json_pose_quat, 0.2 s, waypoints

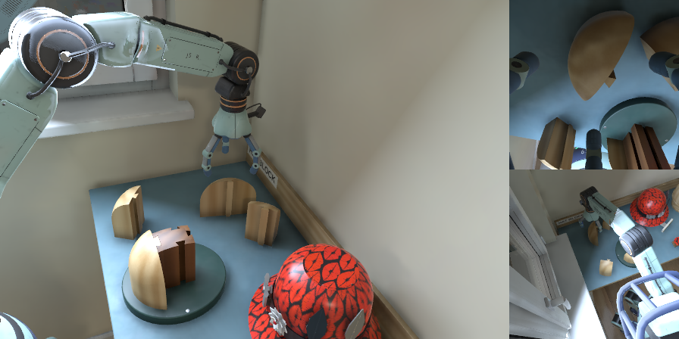R 505 -223 160, -1 0 -100, -77 -64 1, 109, tips 0 -63 147, 54 31 147, -55 31 147. Base. Camera -171 -589 685, 75 33 -57, 45 -89 9
{"arm": {"position": [0.505, -0.223, 0.160], "rotation": [0.002, 0.904, -0.427, -0.006], "gripper": 0.109, "thumb": [0.000, -0.063, 0.147], "index": [0.054, 0.031, 0.147], "middle": [-0.055, 0.031, 0.147]}, "base": [0.000, 0.000, 0.000]}

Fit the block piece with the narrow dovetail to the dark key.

{"arm": {"position": [0.505, -0.223, 0.161], "rotation": [0.002, 0.905, -0.425, -0.003], "gripper": 0.110, "index": [0.054, 0.032, 0.147], "middle": [-0.055, 0.032, 0.147]}}
